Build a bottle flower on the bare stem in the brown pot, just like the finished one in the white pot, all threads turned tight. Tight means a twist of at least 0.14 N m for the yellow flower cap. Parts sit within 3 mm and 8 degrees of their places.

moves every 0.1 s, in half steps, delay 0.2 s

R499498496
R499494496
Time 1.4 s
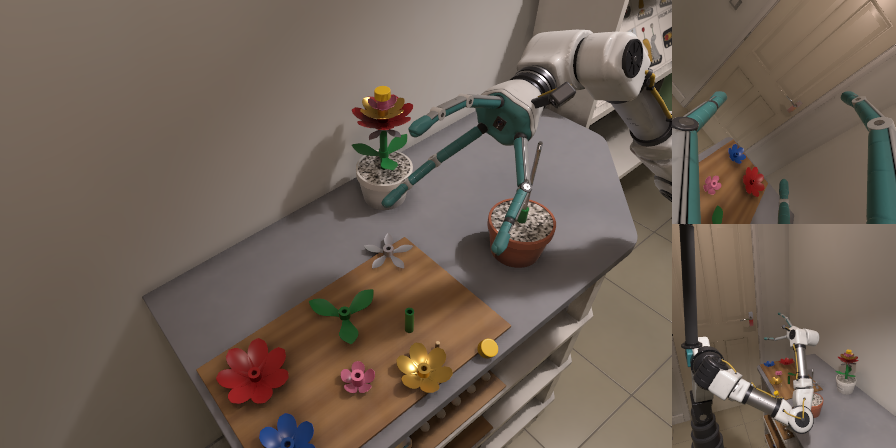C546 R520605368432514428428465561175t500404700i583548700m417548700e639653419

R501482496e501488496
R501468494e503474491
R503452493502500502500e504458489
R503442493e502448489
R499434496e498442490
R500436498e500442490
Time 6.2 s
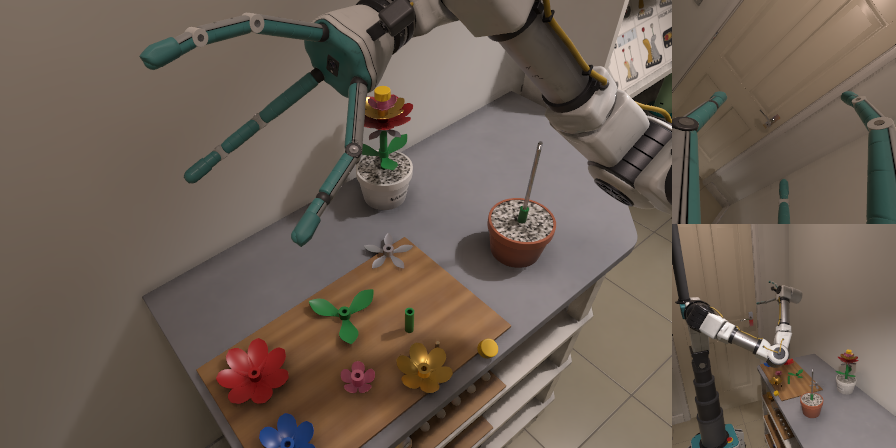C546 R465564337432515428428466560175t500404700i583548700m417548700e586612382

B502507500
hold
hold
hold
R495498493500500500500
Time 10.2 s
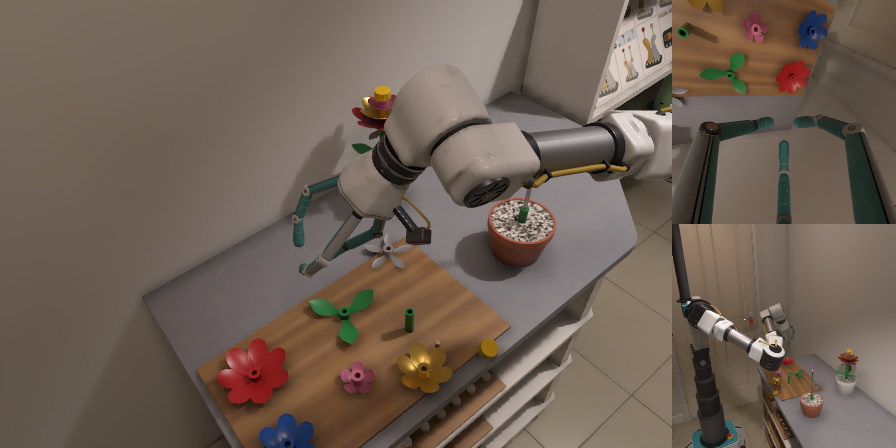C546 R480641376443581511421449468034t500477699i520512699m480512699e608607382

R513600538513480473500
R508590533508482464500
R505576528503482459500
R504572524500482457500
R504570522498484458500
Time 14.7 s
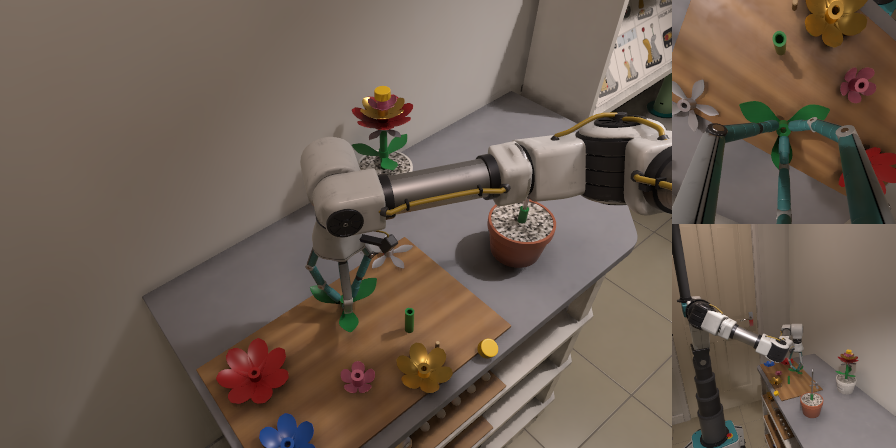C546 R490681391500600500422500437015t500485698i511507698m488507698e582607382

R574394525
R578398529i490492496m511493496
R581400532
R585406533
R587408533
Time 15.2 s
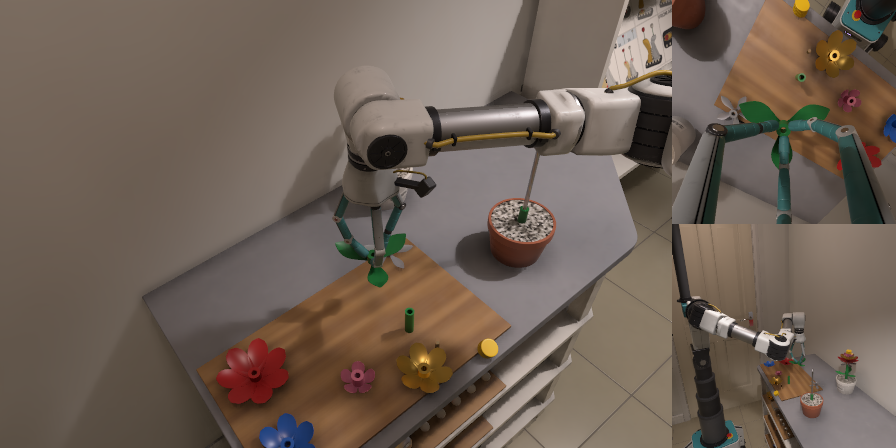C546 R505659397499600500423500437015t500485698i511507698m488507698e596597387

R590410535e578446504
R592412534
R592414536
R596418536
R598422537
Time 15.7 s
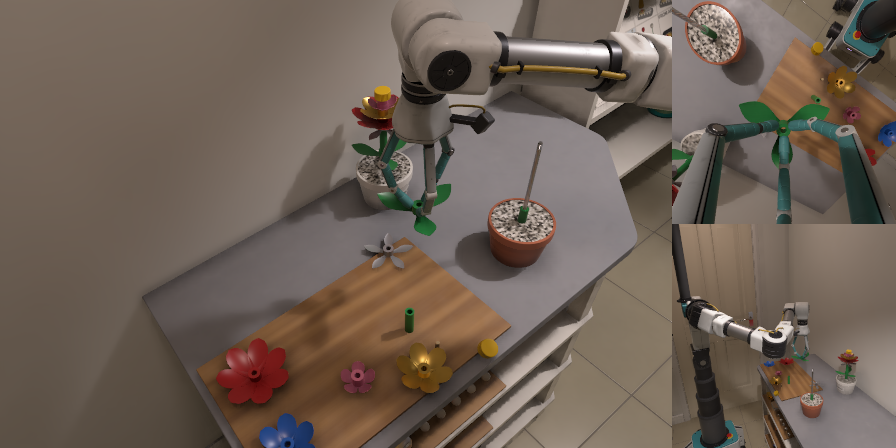C546 R524640406499600500422500437015t500485698i512507698m488507698e613585388

R599424539
R600428539
R602432538
R607438540
R609442541
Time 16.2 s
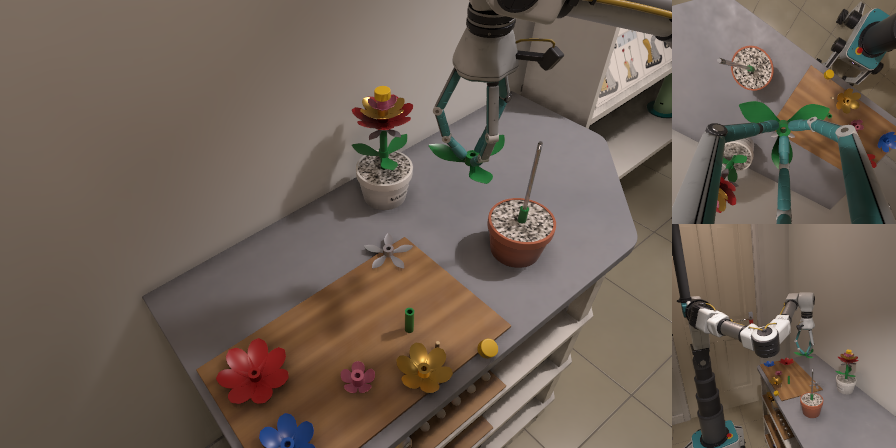C546 R546625415499600500423500437015t500485698i512507698m488507698e629577384

R607456540
R596468538
R576484529
R555494521
R530498511i490491496
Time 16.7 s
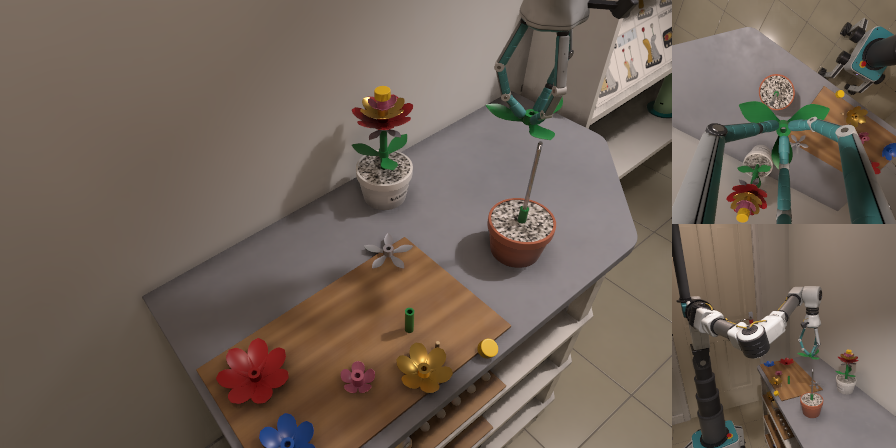C546 R568616424499600500423499437015t500485698i512507698m488507698e643572378

hold
R504498497
hold
hold
hold
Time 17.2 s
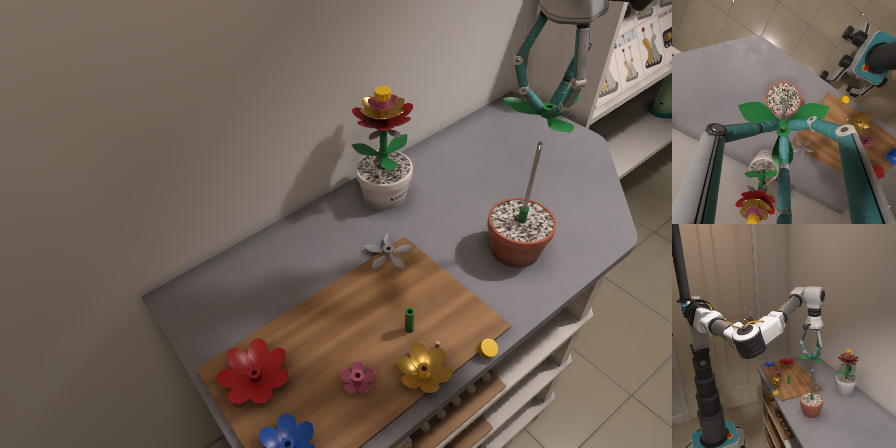C546 R572616426500600500422500437015t500485698i512506698m489507698e645571376

hold
hold
R497496496
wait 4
R501510496
R502526498
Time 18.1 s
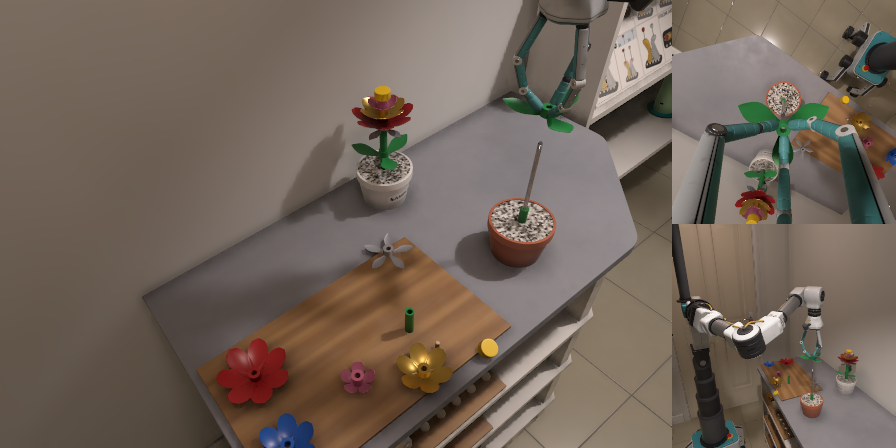C546 R572616426500600500422500437015t500485698i512506698m489507698e645571377

R502542498m510492496
R502550498
R499546496
R499538496
R501524496
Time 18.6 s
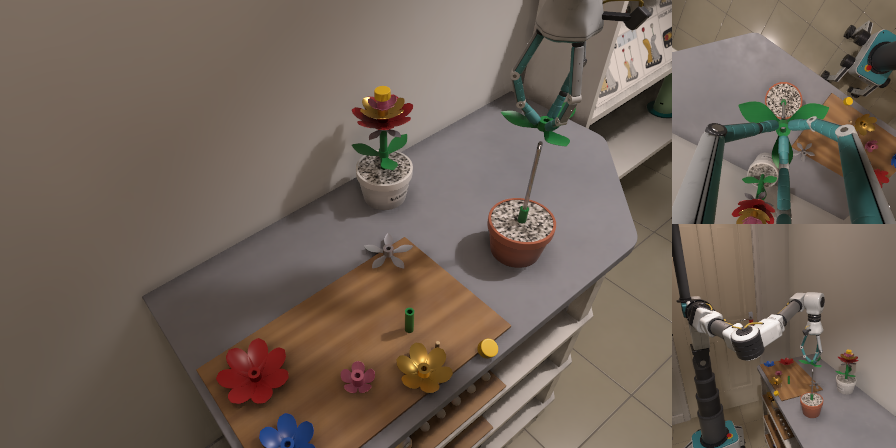C546 R572625426500600500423500437015t500485698i512506698m488506698e647572376

R500516498
R499510496
R499510496
R499508496
R499508496
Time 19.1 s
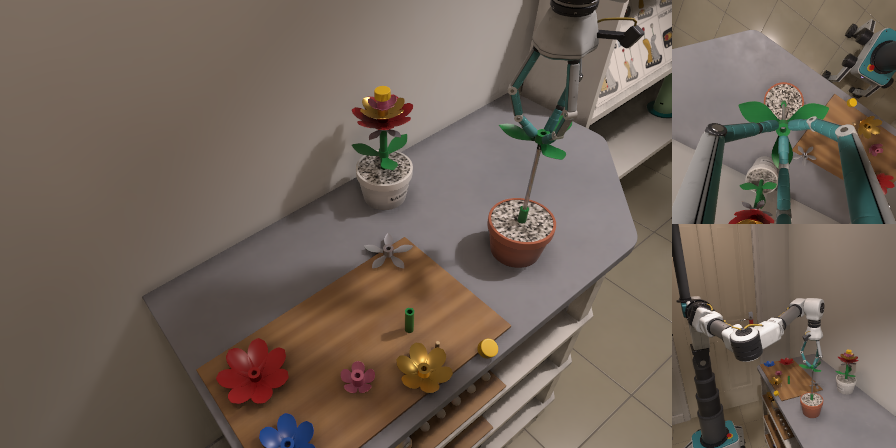C546 R572630426500600500422500437015t500485698i512506698m488506698e647573375

hold
hold
hold
hold
R502510498
R500524498
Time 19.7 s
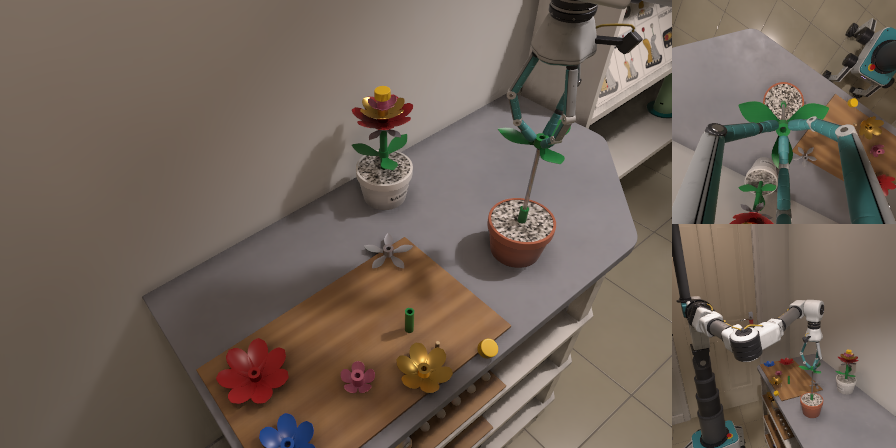C546 R572631426500600500422500437015t500485698i512506698m488506698e647573375

R500544498
R499558496
R499570496
R499576496
R500578498
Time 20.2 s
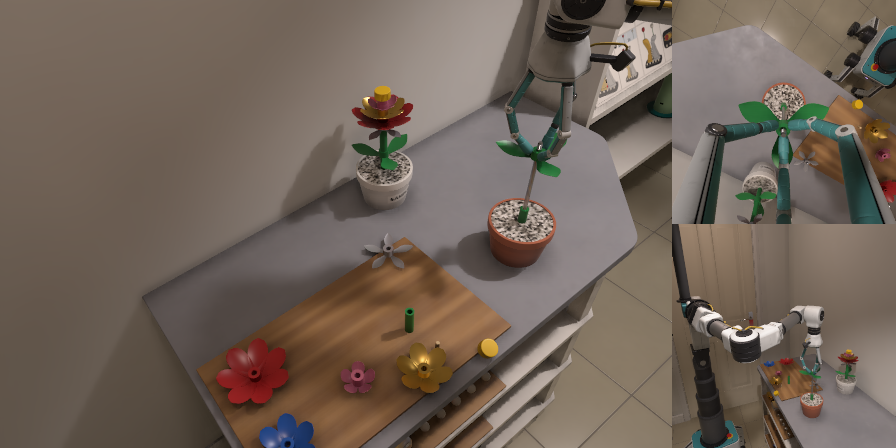C546 R572641426500600500422500437015t500485698i512506698m488506698e648574374

R499580496
R499578496
R501576496e498510500
R500566498
R500554498
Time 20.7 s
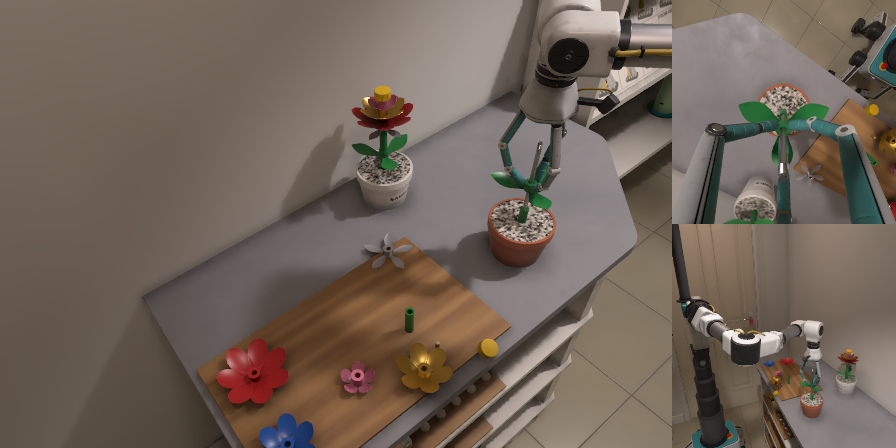C546 R572659426500600500423500437015t500485698i512506698m488506698e648578374

R500536498t500509498i489492495m510493496
R501522496
hold
hold
R500498498
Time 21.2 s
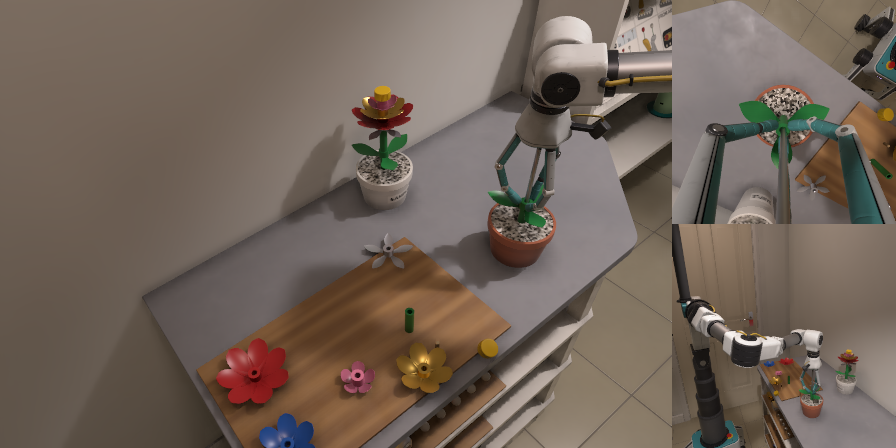C546 R572667426500600500422500437015t500484699i511506698m488506698e647579374

hold
hold
Rt500505498i495496498m505496498
Rt500499500i499500500m500500501
Ri501500500m499500500
Rt500498500i501501500m499501500
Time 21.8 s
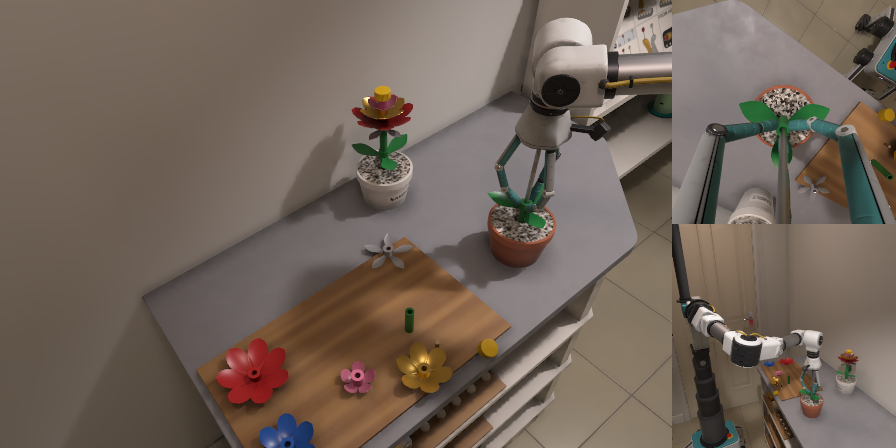C546 R572667426500600500422500437017t500484699i512507698m488506699e647579374

Rt500498500i502501500m498501499
hold
R499490496t500497500i503501500m497502500
R499478496t500497500i504502500m496502501
R499456496t500497500m496503501
R499430496i503502501
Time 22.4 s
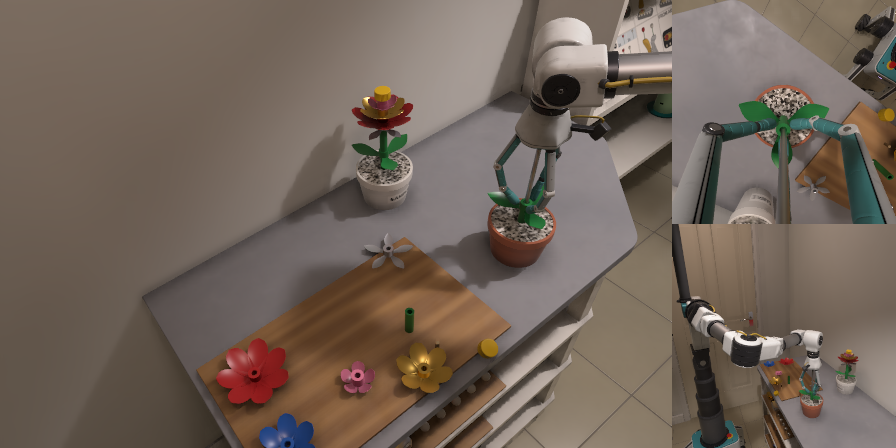C546 R572666426500600500422500437026t500479699i516509698m484509698e647579374

R499406496
R499384496
R499372496i501501500
R500370498
R499382494502500502500
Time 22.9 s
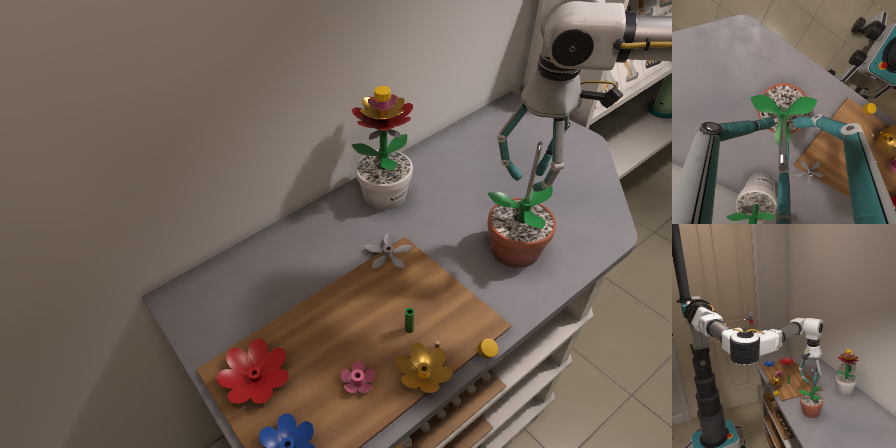C546 R572647426500600501422500437031t500478699i519511699m481511699e649575374

R496402491507500505500
R491426481516500511500
R479452471526500518500
R464476458531500523500
R447494444531498527500
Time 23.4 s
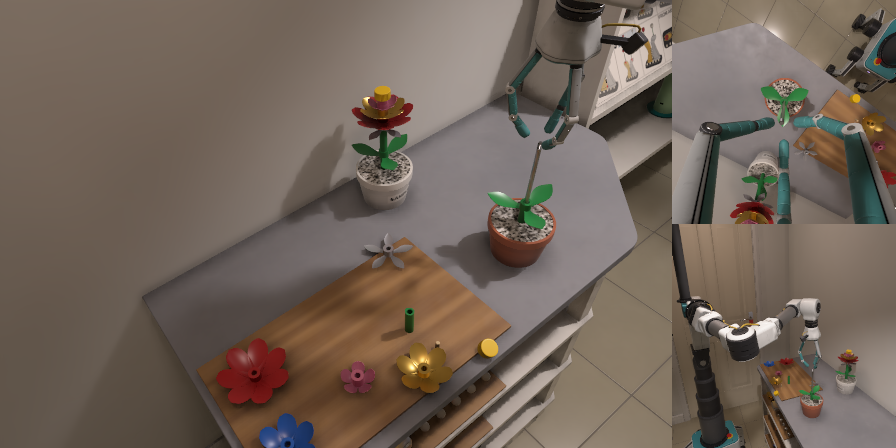C546 R570627424494599509422501437032t500478699i520511699m481511699e652570371

R431510433523498524500
R417526425509498519500
R407538425497498509500
R403548426488498502500
R404556428485498497500e424546554
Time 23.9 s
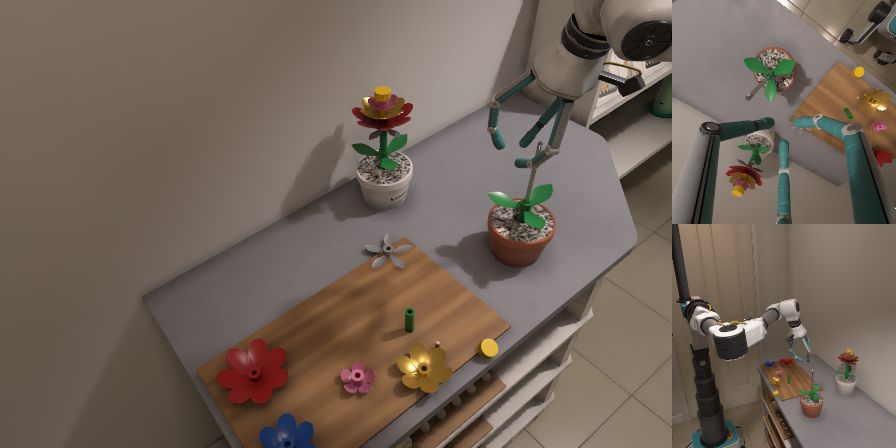C546 R554630412480595522423498436032t500478699i520511699m481511699e656569368

R408560427485498495500e422548551
R410566429487500496500
R412572430489500498500
R417580434
R422584437496498503500
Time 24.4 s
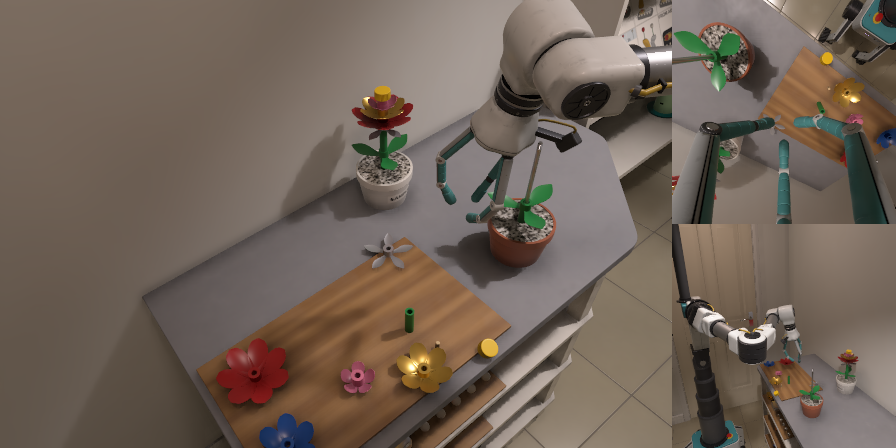C546 R535644396482598512423494436032t500478699i520511699m481511699e638581379

R428590440497498505500
R435596445497500505500
R442596451493500497500
R453592464489500482500
R464578478487500472500
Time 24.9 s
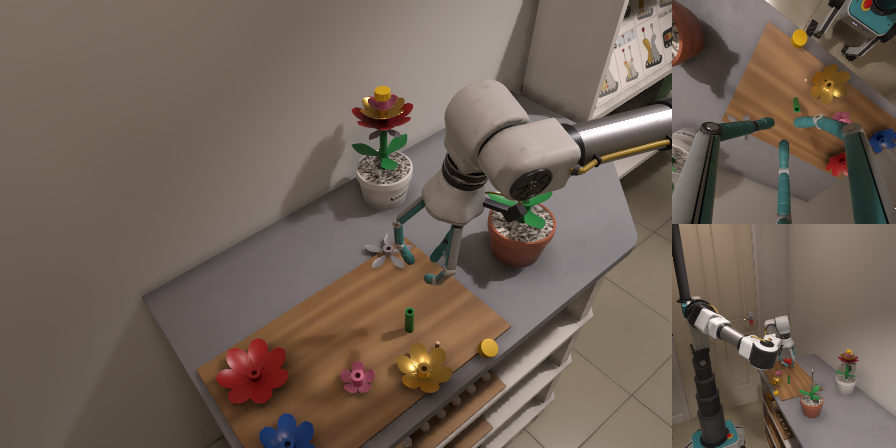C546 R519664384481598509424491436032t500478699i520511699m481511699e624595383

R476562488486500470500
R487540494489500475500
hold
R500504498
hold
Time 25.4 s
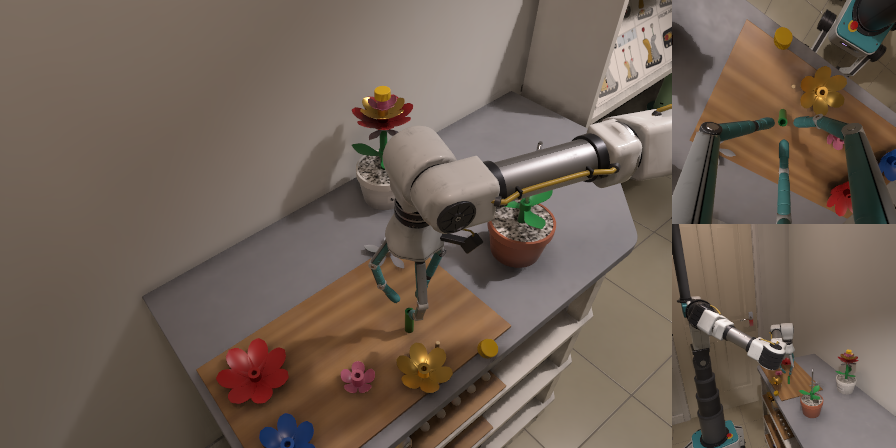C546 R515677381499600500423499437032t500478699i520511699m481511699e607602384

hold
hold
R502514498
R502532500
R502548500
R500552498t500502500i498499500m501499500
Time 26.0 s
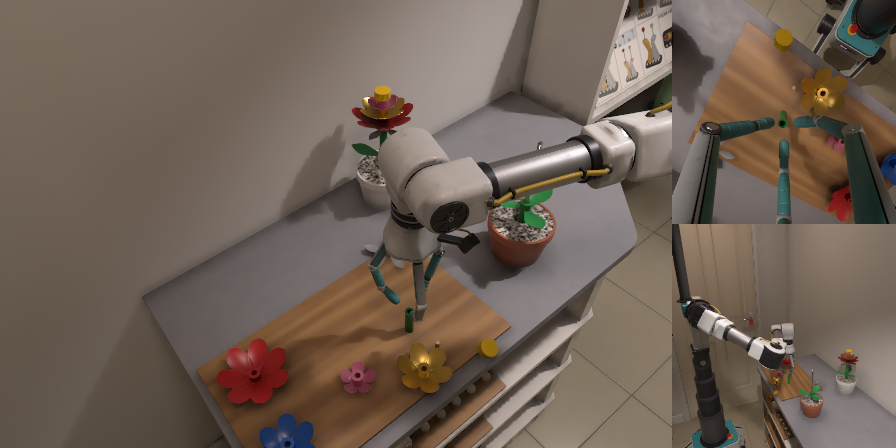C546 R515679381500600500423500437032t500478699i520511699m481511699e607603384

R500552498i496498499m503498499e499514494
R499546496t500506498i491495497m509495497
R500534498t500502501i498499501m502499501
R501522496t500502500i498499500m501499500
Rt500498501i502501502m497502502
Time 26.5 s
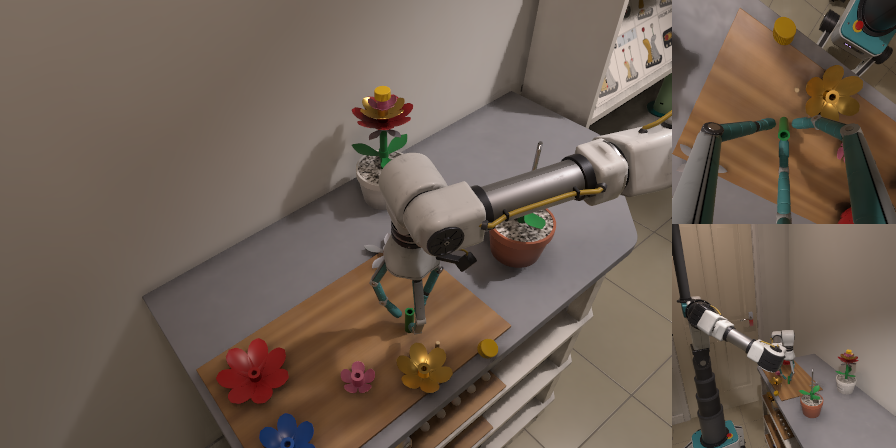C546 R515690381500600500423500437020t500482698i514508697m487508697e607607382

R500504498t500501500m500500501
Rt500504499i495497499m505497499
Rt500501500i498499500m501499500
Rt500501500i498499499m502499499
Rt500504499i494497498m506497498
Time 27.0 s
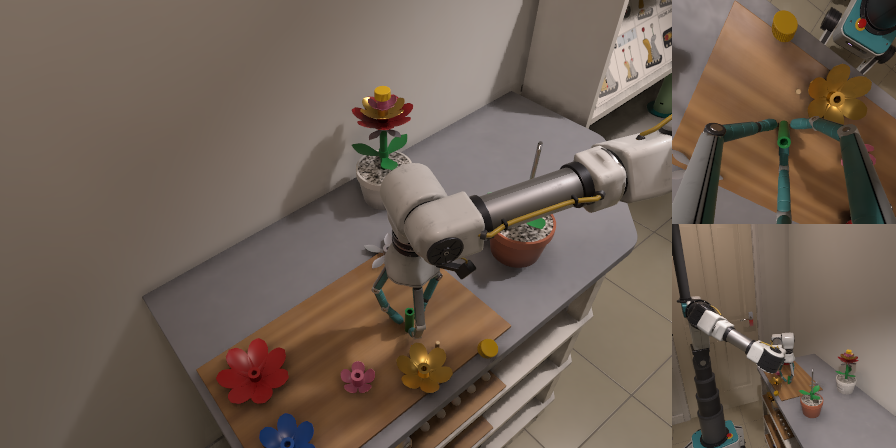C546 R516692381500600500423500437017t500484699i513507699m488507699e607607382

Rt500503501i497498501m503499501
Rt500503501
Rt500501500i499499500m501499500
Rt500505497i493496496m507496496
Rt500509496i488493494m512492494
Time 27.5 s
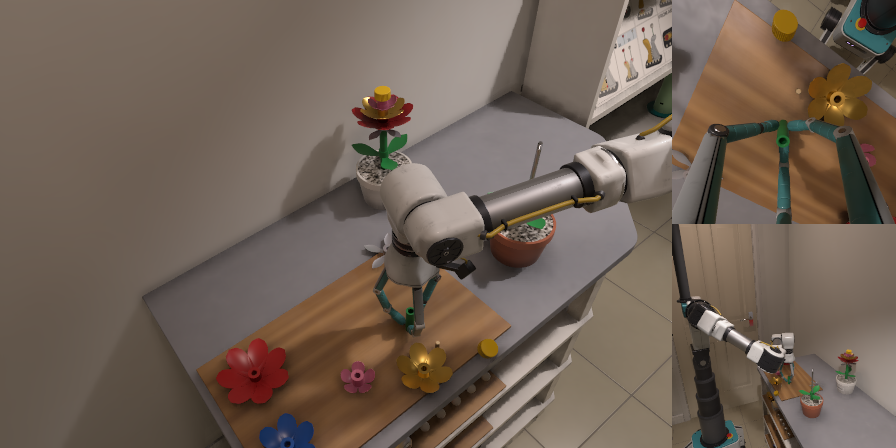C546 R516692381500600500423500437013t500486700i510506700m489507700e607607382

Rm511493495
Ri491494496m510494496
hold
Ri491493496
hold
